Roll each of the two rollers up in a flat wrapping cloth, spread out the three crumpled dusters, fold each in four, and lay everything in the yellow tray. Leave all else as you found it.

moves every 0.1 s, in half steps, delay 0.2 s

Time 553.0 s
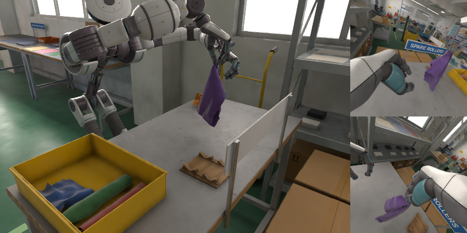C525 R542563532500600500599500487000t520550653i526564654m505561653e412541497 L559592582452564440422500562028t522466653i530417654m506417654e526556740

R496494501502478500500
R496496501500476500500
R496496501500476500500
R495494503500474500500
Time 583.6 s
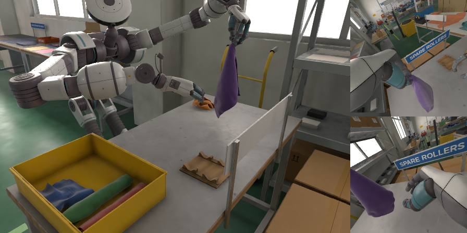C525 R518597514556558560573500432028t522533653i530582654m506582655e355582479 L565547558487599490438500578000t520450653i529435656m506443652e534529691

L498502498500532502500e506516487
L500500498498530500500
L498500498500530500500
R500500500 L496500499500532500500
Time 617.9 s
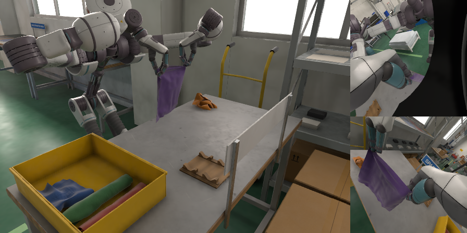C525 R475580546499600500599501485000t518554652i531564655m504565657e358549481 L511579593500600500598500521000t519449653i529435656m506443652e540561698

hold
hold
hold
hold
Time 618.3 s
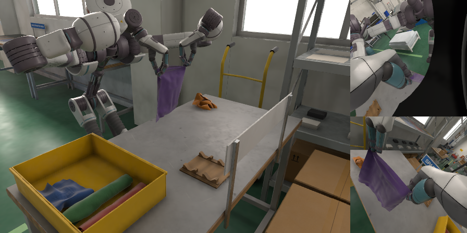C525 R475580546499600500599501485000t518554652i531564655m504565657e358549481 L511579593500600500598500521000t519449653i529435656m506443652e540561698

hold
R498512500 L502512502e499498504
R498524500 L500524502e499500506
R503536492 L508534497
R514540484500504498500e496514497 L517540490500498500500
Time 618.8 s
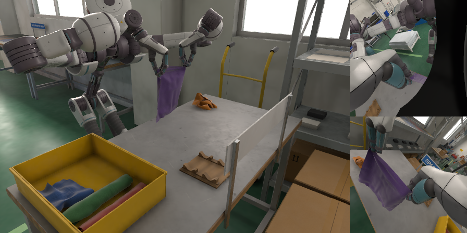C525 R475581546499600500599501485000t518554652i531564655m504565657e358549481 L511581593500600500598500521000t519449653i529435656m506443652e540561698

R525544477500508500500 L529544480500496500500
R532542472500510500500 L536544475502494498500
R537542469502510500500 L540542471502494498500
R537542467502512500500 L538542471500494500500
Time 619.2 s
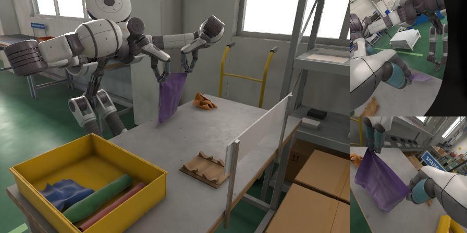C525 R478589543499600499598501481000t518554652i531564655m504565657e359552481 L515589590499600500597501523000t519449653i529435656m506443652e541564698

R535542466502512502500 L538540471500492500500e502514488
R535542468500512502500 L538542473500492498500e502510488
R535544468500512502500e525510497 L538542473500492498500e502510486
R535546468502514502500 L538544473500492498500e500514482
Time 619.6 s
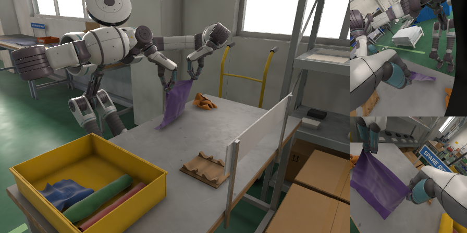C525 R486597537498600501596503474000t518554652i531564655m504565657e364556480 L522597584499600500596501529000t519449653i529435656m506443652e541568694

R537542469502514502500e528514500 L538542471500492498500e500514482
R535544468502514502500e529524498 L538544473500492498500e500516482
R535548468502514502500e524526501 L538548473500492500500e502520482
R535542468500512500500e524516499 L538542471498490498500e500516482
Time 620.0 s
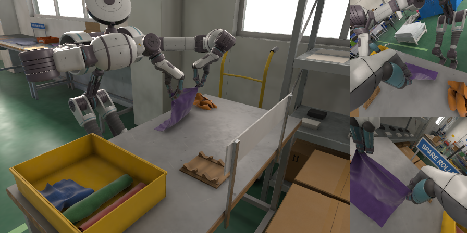C525 R493606531495600502594505465000t518554652i531564655m504565657e370558481 L530606578500600500594500534000t519449653i529435656m506443652e542570691

R532546470500512502500 L536544473500488498500e500516484
R535542468502514502500 L536540473500488498500e500510482
R535546468502514502500 L536546475500488500500
R535546468502514502500 L536546473500488498500
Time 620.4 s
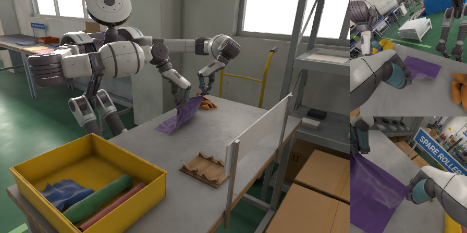C525 R500615526493600503590507457000t518554652i531564655m504565657e376562481 L537615572500600500591500542000t519449653i529435656m506443652e542574687

R534546470502514502500 L538544473500486498500
R534546470502514502500e531514506 L536546473498486498500
R534546470502514502500 L536546473498488500500
R534546470502514502500 L536544473500488498500
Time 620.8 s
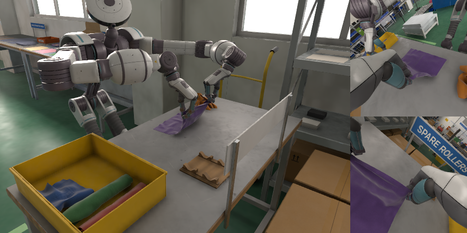C525 R507623520491599505586510450000t518554652i531564655m504564657e383566482 L544623567500600501587500549000t519449653i529435656m506443652e542577682

R532548470504514503500 L536546473500486498500
R535544466504514503500 L536544471500484498500
R537542467504514503500 L538540471500482500500e497512481
R539540467502514502500 L538540471500480500500e497510479
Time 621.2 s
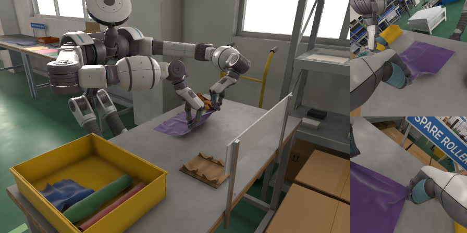C525 R515633514489599508580514441000t518554653i531564655m504564657e389570484 L552633561500600500582500558000t520449653i529435656m506443652e542581678

R539538467503514505500 L541538469498478498500e497514481
R539538467503514505500 L541538469498476498500e496516483
R535534468504514503500 L536532473500478498500e499508480
R530528474502512500500 L532528476500480498500
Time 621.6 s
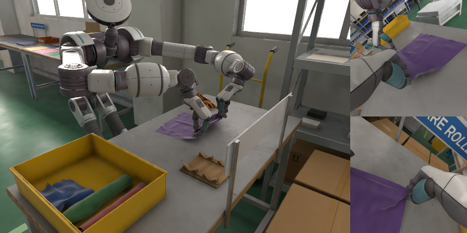C525 R522640508487598511574518435000t518554653i531564655m504564657e397573486 L559640556499600500574500568000t520449653i529435656m506443652e541584673

R521522481502508500500e521506509 L523520481500486498500
R514514486500506500500 L516512488498490498500
R507506493
L502504500
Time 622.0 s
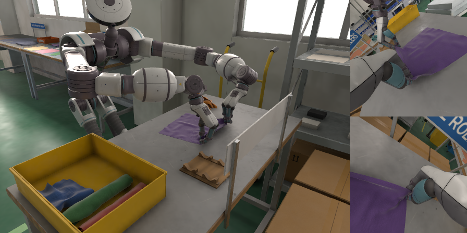C525 R528646503485598515568521430000t518554653i531564655m504564657e404576489 L565646550500600501563500578000t520449653i529435656m506443652e541586669

R500500498500500500500 L502500500500500500500
hold
hold
R500502498498500498500t506526489 L504504501t505471488
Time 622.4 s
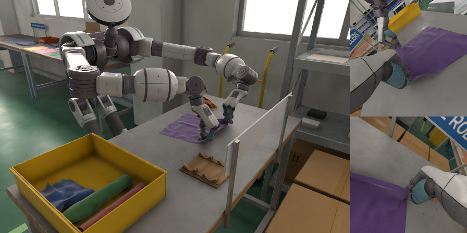C525 R529647503485598515568521429000t518554653i531564655m504564657e405576490 L566646550500600500562500579000t520449653i529435656m506443652e540586669

Rt505515493i498491495m502495495 L506504501500498500500t504482493i500513495m500498500
R503502494497500495500t504493499i498508499m501510497 L510504501500496500500t502503499i501495499m500488502
R505502493495500493500t503477501i499520500m501519498 L516504502500496500500t502517500i501484500m499475503
R505504493493500493500t504474502i499521501m502518500 L520504505500496500500t502520501i500481499
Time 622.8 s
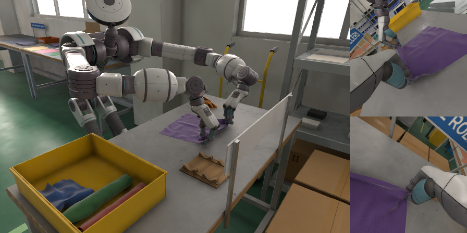C525 R529647502486598514568519429000t518555652i531565654m504566656e405576489 L567647550500600500561500579000t520449653i529434656m506441652e540587669

R507504493493500493500m501512500 L518504504500496500500t500518501i500484499m500485500
R511504491493500493500t500494500i500505500 L517502506500496498500t500508500i500493499m501493499
R512502487493500493500i500500499m500501500 L517502506500496498500i500499500
R514502486491500493500i500499500 L519500507500496500500
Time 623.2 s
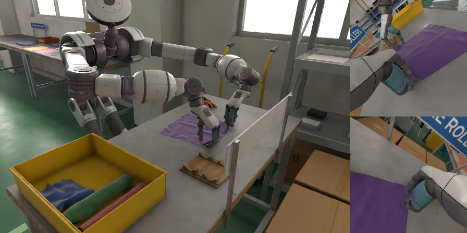C525 R531648500491599509569513428036t522530653i530586655m506585654e404577489 L570648551500600500559500581033t522469653i530414654m505417655e540587669

R514502484491500493500 L520502505
R517502482493500493500 L520500505500496500500
R517502480495500495500 L517500506
R514500484497500495500e508496503 L515500508
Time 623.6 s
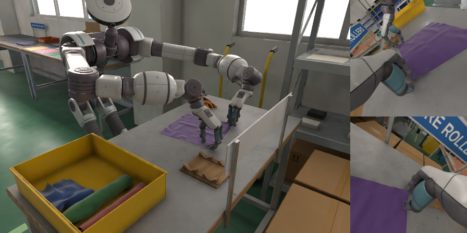C525 R534648497496600503569505428036t521530653i530586655m506586655e404578489 L574648552500600500557500582035t522470653i530414655m506414654e540587669

R512500486497500495500 L513500506500498500500
R508498489 L510500503
R505502493498500500500 L506500503
hold
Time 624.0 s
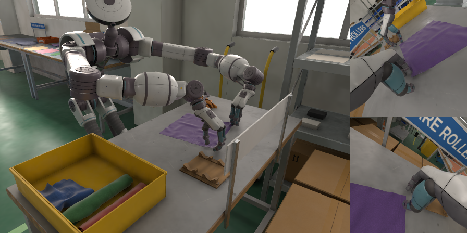C525 R537648493499600501569501428036t521530653i530586655m506586655e405578490 L578648554500600500555500583035t522470653i530414655m506414654e540587669

L502500500
hold
hold
R498492498t500499500i500502500m500502500 L506486503500496500500t500502500i500498500m500498500
R498484498t500495500i500505500m500505500 L511470508500492500500t500505500i500495500m500495500
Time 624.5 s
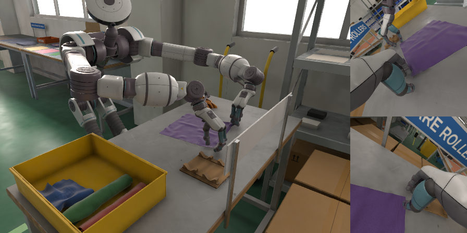C525 R538648493499600500569501428035t521530653i530586655m506586655e406578490 L578648554500600500555500583035t522470653i530414655m506414654e540587669

R498474498t500493500i500507500m500507500 L512454514500486500500t500507500i500493500m500493500e506474529
R496468497 L507448519500480500500e508468542
R492464499500498500500 L497452520500472500500e506470557
R486462502500496498500 L487462520500466500500e505474563
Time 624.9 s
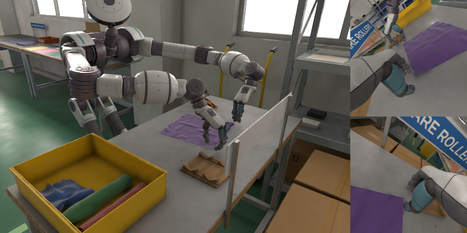C525 R538645492499600500569501428047t521525653i530592655m506592655e405577490 L580642556500600500549500587047t522475653i530409655m506408654e541585672

R481466505500494500500 L481470520500464500500
R477468505500494500500 L481472520500466500500
R475470507500494500500 L481472518498466500500
R471472506500494500500e471480490 L481472518498466500500
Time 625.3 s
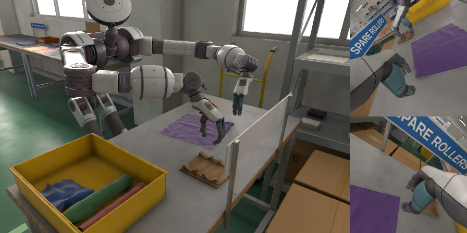C525 R535638493500600500571500430050t521523653i530593655m506593655e402574488 L578634559500600501529499596050t522477653i530407655m506407654e542579684

R470474510502492500500 L479472517500464500500
R470472510502492500500 L479470517500464500500
R470478512500492502500 L477478519500466502500
R470478512500492502500 L477482519500466500500e494470542
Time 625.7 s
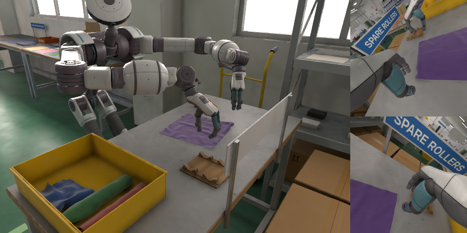C525 R528631494500600500575500434050t521523653i530593655m506593655e395570486 L573627563501600500501500600050t522477653i530407655m506407654e541573695

R470480516500492500500 L474490517500464500500
R468484516502492500500e469488492 L470494516500464500500
R469486520502492500500 L468496514500466500500
R469490522500492500500 L468498516500466500500
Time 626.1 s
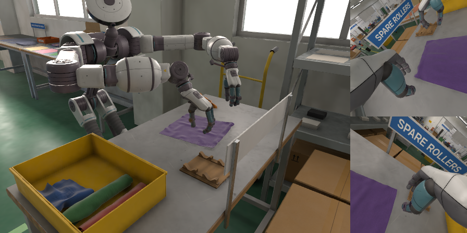C525 R522627497500600499579499438050t521523653i530593655m506593655e389569484 L568625567500600500476500597050t522477653i530407655m506407654e540568703

R468492526500492500500 L468498516500464500500
R468494526502494502500 L468498516502464500500
R468496526502494502500 L466498515502466500500e497486504
R470496524500492500500 L468498514500466500500
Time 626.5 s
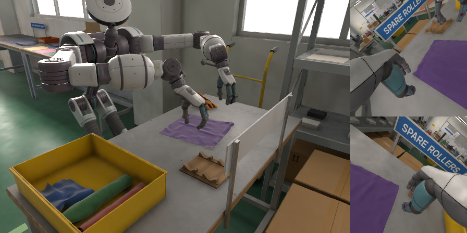C525 R515625502500600499582499443050t521523653i530593655m506593655e382567482 L561624570500600500452500588050t522477653i530407655m506407654e539566708

R475494521500494500500 L472498512500468500500
R477502519502496502500 L474504513502474500500
R486496514502496500500 L483498506500482500500
R489498509 L489498505500488500500
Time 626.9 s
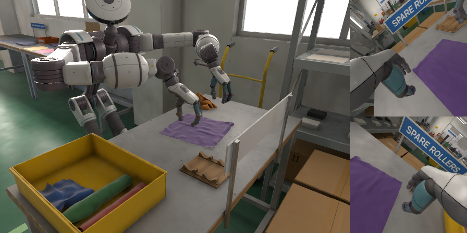C525 R509624507500600500584500446050t521523653i530593655m506593655e377566481 L555624573500600500433500574050t522477653i530407655m506407654e539564709

R493500505500498500500
L498500502502498500500
hold
L500500500500500500500
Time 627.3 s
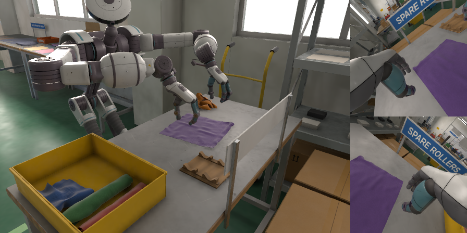C525 R507623508500600500585500448050t521523653i530593655m506593655e375566481 L553623574500600500427500569050t522477653i530407655m506407654e539564708

R500502500 L500500498
R501508504 L494508497500498500500
R503518508 L489518494500494500500
R506530513 L483530492500490500500
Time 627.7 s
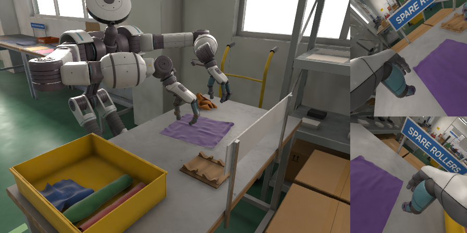C525 R507624508500600500585500448050t521523653i530593655m506593655e375566481 L553623574500600500427500568050t522477653i530407655m506407654e539564708

R508538517 L478538487500488500500
R509542521 L474542484500488500500
R509546521e518516502 L472544484500486500500
R507548521 L474546486500486500500e505514466
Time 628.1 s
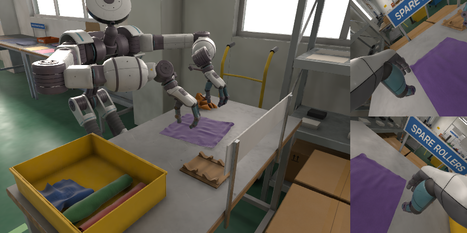C525 R508630511500600500585500448050t521523653i530593655m506593655e377569481 L549630572500600500422500563050t522477653i530407655m506407654e539566705

R507548521500502500500 L474548486500488500500
R508548517 L478546487500490498500
R504554515 L479556491502490500500
R503546508 L489548492
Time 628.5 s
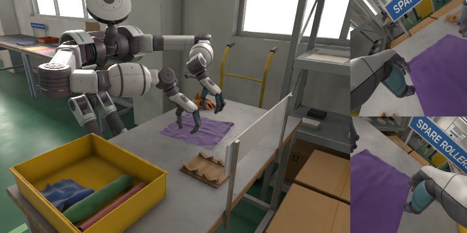C525 R510638515500600500585500448050t521523653i530593655m506593655e381572482 L544638569500600499417500556050t522477653i530407655m506407654e541570698

R501538504 L494540497500498500500e501514490
R500528500 L498528500
R498520500 L500520500
hold
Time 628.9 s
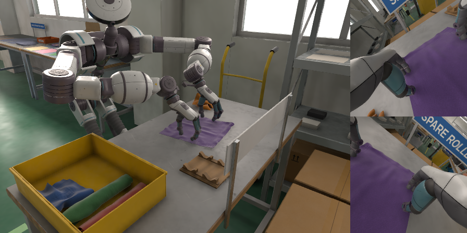C525 R510648517500600500585500447050t521523653i530593655m506593655e383578482 L541648567500600500415500552050t522477653i530407655m506407654e541575694

L500506500
hold
hold
Rt500505500i500496500m500497500 Lt500496500i500503500m500503500
Rt500506500i500494500m500495500 Lt500495500i500505500m500504500
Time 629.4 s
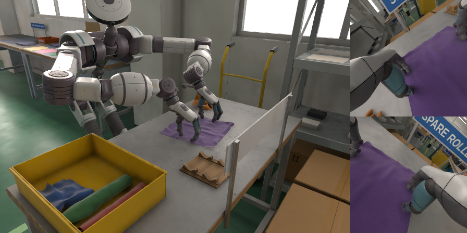C525 R510650518500600500585499447050t521523653i530593655m506593654e383580482 L541650567501600500415501552049t522477653i529408655m506407654e541576694

Rt500506500m500495500 Lt500495500m500504500
Rt500504500i500494500m500495500 Lt500496500i500505500m500504500
Rt500503500i500494500m500495500 Li500505500m500504500
Rt500503500i500494500m500495500 Lt499497500i500505500m500504500
